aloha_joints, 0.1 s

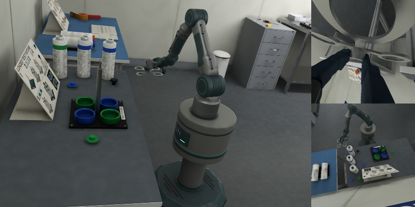R joints 93 36 119 -40 -34 19, 83 -649 761, 31 -75 -59, 92 39 0, 34. Torso joints 3. Base. Camera 1097 1118 1584, -48 -74 -48, -87 47 15
[1.624, 0.633, 2.084, -0.692, -0.587, 0.330, 0.38, 0.003, 0.000, 0.000, 0.000]

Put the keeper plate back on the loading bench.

[1.548, 0.508, 2.148, -0.573, -0.518, 0.325, 0.27, 0.003, 0.000, 0.000, 0.000]
